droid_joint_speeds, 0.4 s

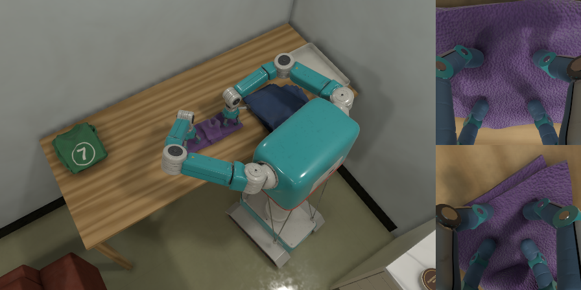R joints 91 18 -83 83 88 -79 -18, 432 26 800, 1 0 -100, -20 98 -1, 41, tips 0 -28 123, 28 0 123, 0 27 123, -28 0 123. L joints 91 60 -99 98 -83 66 -3, 487 264 800, 0 0 -100, 56 -83 0, 65, tips 0 39 123, 39 0 123, 0 -39 123, -39 0 123. Torso joints 353. Base. Camera -245 728 2351, 35 -32 -88, -67 -74 0

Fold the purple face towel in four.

[-0.02, 0.01, -0.01, 0.01, -0.01, 0.01, 0.00, 0.66, 0.000, 0.000, 0.000, -0.001, 0.000, -0.003, 0.000, 0.000, 0.000, 0.000, 0.000, 0.000, -0.02, 0.00, 0.00, -0.02, -0.01, -0.01, -0.02, 0.48, 0.000, 0.002, 0.002, 0.002, 0.000, -0.001, 0.000, 0.000, 0.000, 0.000, 0.000, 0.000, -0.001, 0.000, 0.000, 0.000]
